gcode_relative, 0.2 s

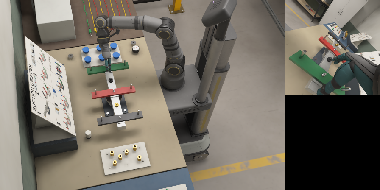R 420 -33 964, -1 0 -100, 11 99 0, 81, tips 13 -10 103, 20 89 104, 6 86 106. Base. Camera 602 1211 2491, -17 -54 -82, -97 23 5

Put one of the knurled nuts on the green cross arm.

G4 P0
